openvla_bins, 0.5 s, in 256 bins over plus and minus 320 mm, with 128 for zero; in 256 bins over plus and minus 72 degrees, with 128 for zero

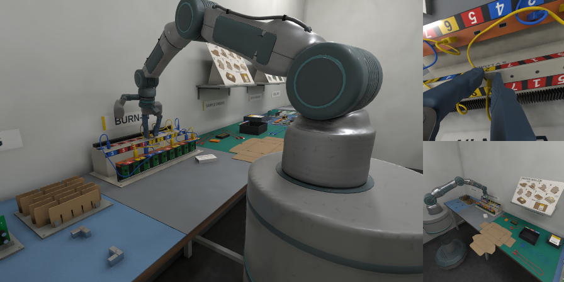R -285 -27 1027, -9 90 42, -90 10 -42, 20. Base. Camera 1177, 0 -96 -27

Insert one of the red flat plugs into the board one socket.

130 118 113 124 129 129 68 128 128 128
